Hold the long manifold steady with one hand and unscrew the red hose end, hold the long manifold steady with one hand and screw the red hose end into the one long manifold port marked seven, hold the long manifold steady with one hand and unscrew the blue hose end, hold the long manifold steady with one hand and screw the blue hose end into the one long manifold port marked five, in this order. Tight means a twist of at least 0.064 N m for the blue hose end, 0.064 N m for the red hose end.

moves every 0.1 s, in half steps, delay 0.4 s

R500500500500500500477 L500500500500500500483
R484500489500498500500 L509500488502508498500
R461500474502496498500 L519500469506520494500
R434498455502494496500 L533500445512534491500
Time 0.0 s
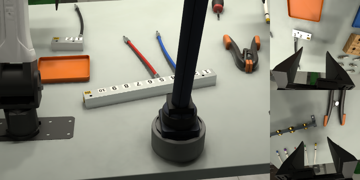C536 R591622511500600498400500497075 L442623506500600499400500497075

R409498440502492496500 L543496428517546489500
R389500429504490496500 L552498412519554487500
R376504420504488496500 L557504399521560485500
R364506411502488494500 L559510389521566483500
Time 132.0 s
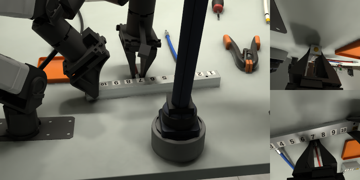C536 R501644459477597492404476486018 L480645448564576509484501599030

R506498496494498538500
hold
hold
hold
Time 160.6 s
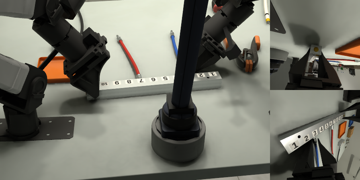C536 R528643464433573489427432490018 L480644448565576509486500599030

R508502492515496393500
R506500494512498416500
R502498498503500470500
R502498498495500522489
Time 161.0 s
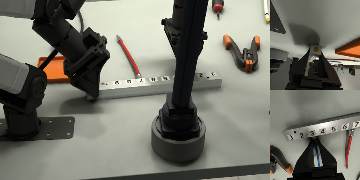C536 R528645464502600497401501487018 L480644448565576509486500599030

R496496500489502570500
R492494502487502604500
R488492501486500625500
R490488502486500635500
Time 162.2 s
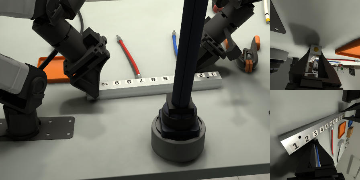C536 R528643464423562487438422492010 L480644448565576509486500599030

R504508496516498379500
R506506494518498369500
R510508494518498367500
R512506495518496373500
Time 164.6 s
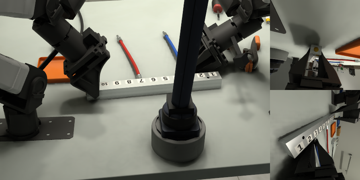C536 R528643464414549486451413494010 L480644448565576509486500599030

R502498498514500419500
R502504496515498397500
R504508494514498377500
R506508494516498369500
R508506494516496369500
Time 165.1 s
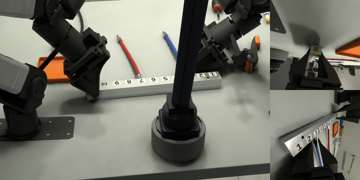C536 R528643464417554486446416494020 L480644448565576509486500599030

R510504492516496375500
R510502492515496391500
R506500492512496416500
R502500496503498470500
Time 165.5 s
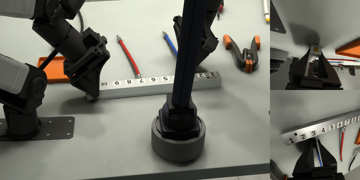C536 R528644464473596493405472488018 L480644448565576509486500599030

R500498498495500524489
R498496502491502570500
R494492502487502602500
R490490502486500621500
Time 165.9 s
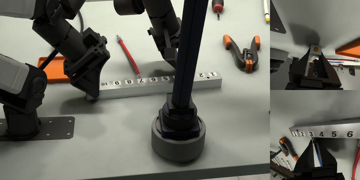C536 R530645464532595501406532487018 L480644448565576509486500599030

R492486504488500634500
R496484504488500636496
R502484502490500626500
R504488502491500606504
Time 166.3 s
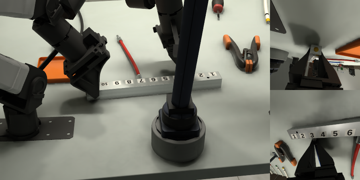C536 R530645463519598498403519487010 L480644448565576509486500599030

R506492500492502578500
R504490502501500528500
R500490502509498478510
R498496502511498434508
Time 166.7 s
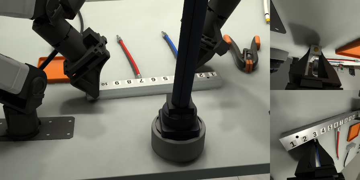C536 R528644464439578489422438491010 L480644448565576509486500599030

R498504500513498402500
R502508496516498381500
R506510494516498367500
R508508492516498365500
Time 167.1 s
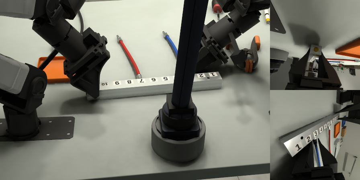C536 R529643464421561487440420492020 L480644448565576509486500599030

R510506492516496373500
R510502492515496393500
R508500494512496418500
R502498496503498470500
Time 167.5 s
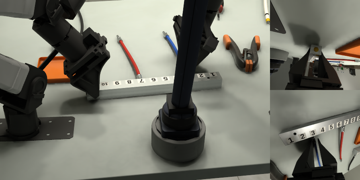C536 R528644464473596494405472488018 L480644448565576509486500599030

R500498498495500524489
R498498500489502570500
R490498502487502604500
R490494504486500623500
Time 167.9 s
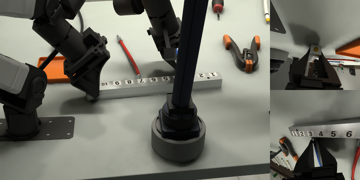C536 R530645464537593502408537487018 L480644448565576509486500599030

R492492504486500633496
R498490502488500634500
R500490500490500626500
R504492500489502606504
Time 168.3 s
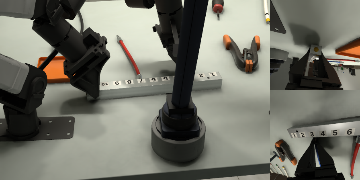C536 R530645464511599497401511487010 L480644448565576509486500599030

R504496500490502578500
R502494500499500528500
R498494500507498478510
R500500500511500432508
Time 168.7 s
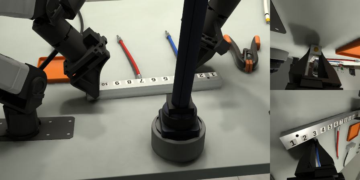C536 R529643464439578489422438490010 L480644448565576509486500599030

R500504500513500400500
R502508498516498379500
R506508496516498367500
R508508494516496367500
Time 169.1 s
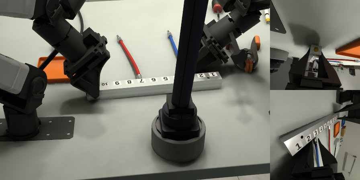C536 R529643464421560487440420492020 L480644448565576509486500599030

R510506492516496373500
R510502492515496393500
R506500494512496418500
R502498496503498470500
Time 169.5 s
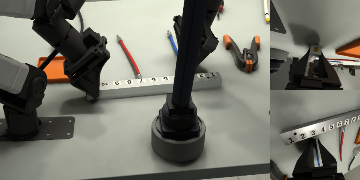C536 R528644464473596494405472488018 L480644448565576509486500599030

R500498500495500524489
R498496500489502570500
R490496502487502604500
R492494502486500621500
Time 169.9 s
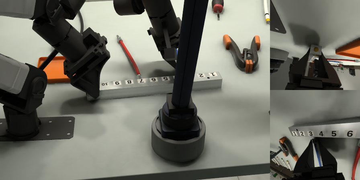C536 R530645464537593502408537487018 L480644448565576509486500599030

R494490502488500634496
R498488500488500634500
R502488500488500624504
R504492498489500604500
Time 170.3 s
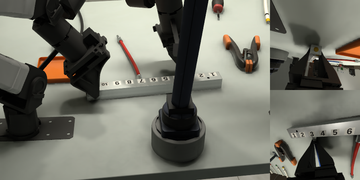C536 R530645464511599497401511487010 L480644448565576509486501599030

R504498498490502584500
R506500498496502552500
hold
hold
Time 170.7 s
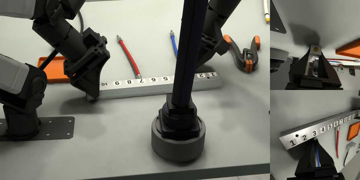C536 R529644464439579489422438491010 L480644448565576509486501599030

hold
hold
R500498498505498478510
R498496496510496452508
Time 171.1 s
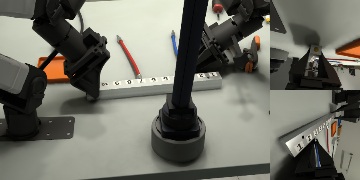C536 R529643464414550487450413494010 L480644448565576509486500599030

R498498498514498421500
R498502496513498398500
R502508494514498379500
R506508494516496371500
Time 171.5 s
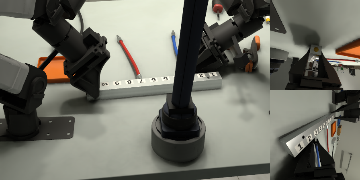C536 R529643464416552487448415494020 L480644448565576509486500599030

R508508494516496369500
R508504492516496375500
R508502492515496393500
R508500494512496418500
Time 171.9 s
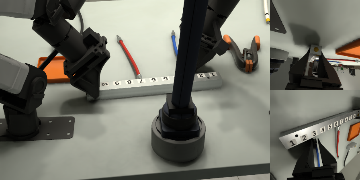C536 R528644464455589492412455489018 L480644448565576509486500599030

R504498498503498470500
R500496500495500522489
R498494502489502570500
R496492502487502602500
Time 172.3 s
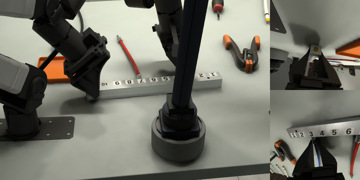C536 R529645463526596500404526487018 L480644448565576509486500599030

R492492504486500623500
R494488504488500634500
R498486502490500634496
R502486500490500624500
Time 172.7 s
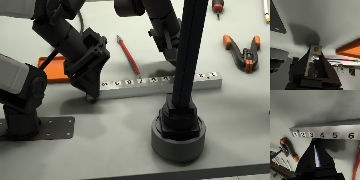C536 R530645463527596499405527487011 L480644448565576509486500599030

R506490500491500604500
R506492498492500578500
R504492500501500528504
R500492502509498478510
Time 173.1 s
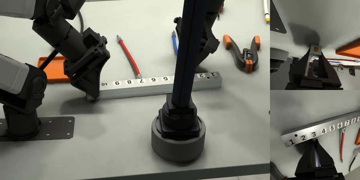C536 R529644464454588491412453490010 L480644448565576509486501599030

R500498502511498434508
R500504500513498402500
R502508496514498381500
R504508494516498369500
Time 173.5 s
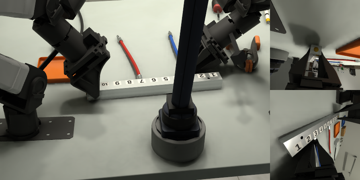C536 R529643464419557487443418493010 L480644448565576509486500599030

R508508492516496367500
R508506492516496375500
R510504492515496393500
R506502494512496418500
